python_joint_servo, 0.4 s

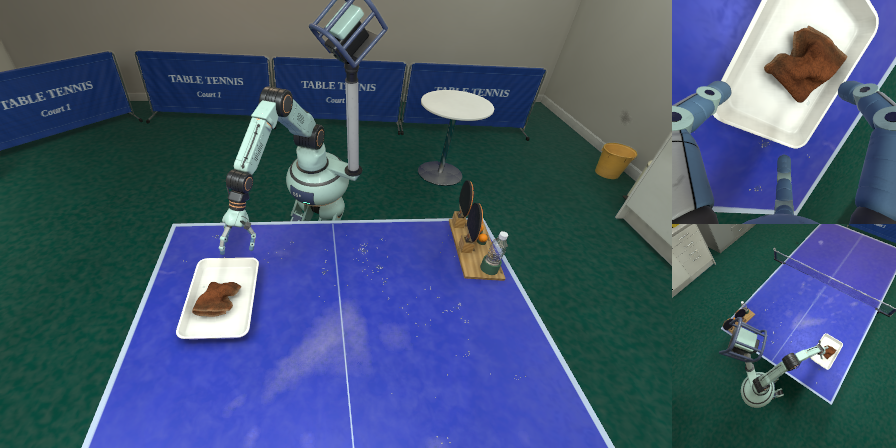R joints -8 31 88 -2 29 61, 627 89 189, 39 6 -92, 57 -80 19, 116, tips 0 -65 147, 57 33 146, -57 33 147. Torso joints 253. Base. Camera 1330 912 1178, -67 -37 -65, -50 86 3
arm.servo_j([-0.137, 0.538, 1.536, -0.027, 0.509, 1.064])
arm.gripper.move(0.116)
arm.move_thumb(0.000, -0.065, 0.147)
arm.move_index(0.057, 0.033, 0.146)
arm.move_middle(-0.057, 0.033, 0.147)
torso.move(0.253)
base.move(0.000, 0.000, 0.000)

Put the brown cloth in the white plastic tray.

arm.servo_j([-0.139, 0.422, 1.652, -0.031, 0.548, 1.070])
arm.move_thumb(0.000, -0.066, 0.147)
arm.move_index(0.058, 0.034, 0.146)
